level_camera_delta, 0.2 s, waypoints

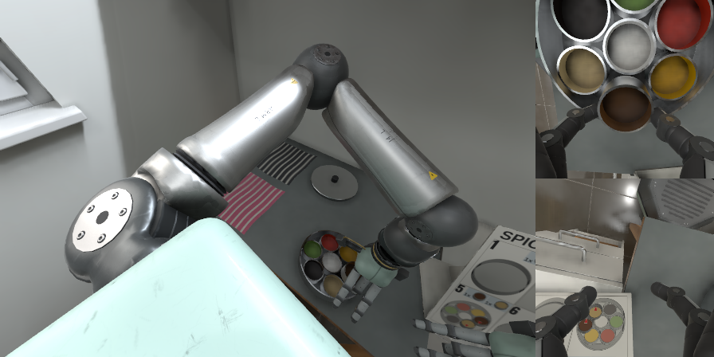R 399 493 -32, 1 100 1, -94 1 35, 61, tips 0 -41 145, 23 104 128, 0 37 147, -23 102 129. L 245 536 131, -1 100 0, 62 1 79, 52, tips 0 36 145, 23 -104 128, 0 -34 146, -23 -102 130. Base. Head 45 48. Camera 1389, 0 74 67, 100 0 0

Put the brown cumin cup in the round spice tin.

R500500500500500500499t500500500i500500500m500499500r500502498 L500505500500500500485t500487497i500500500m500519495r500499499
